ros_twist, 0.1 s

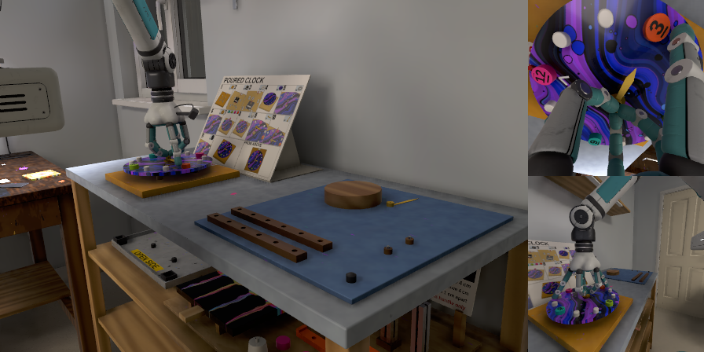R 534 393 64, 0 0 -100, -87 50 0, 1, tips 0 -8 131, 98 -32 142, 5 7 131, -5 7 131, -96 -31 143. Base. Camera 19 -708 295, 59 77 -24, 79 -61 -4

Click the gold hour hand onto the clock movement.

twist: {linear: {x: -0.004, y: -0.002, z: 0.003}, angular: {x: 0.00, y: 0.00, z: 0.00}}
gripper: {position: 0.002}
thumb: {thumb_x: 0.000, thumb_y: 0.000, thumb_z: 0.000}
index: {index_x: 0.000, index_y: 0.000, index_z: 0.000}
middle: {middle_x: 0.011, middle_y: 0.008, middle_z: 0.002}
ring: {ring_x: 0.000, ring_y: 0.000, ring_z: 0.000}
little: {little_x: 0.000, little_y: 0.000, little_z: 0.000}
cmd_vel: {linear: {x: 0.000, y: 0.000}, angular: {z: 0.00}}
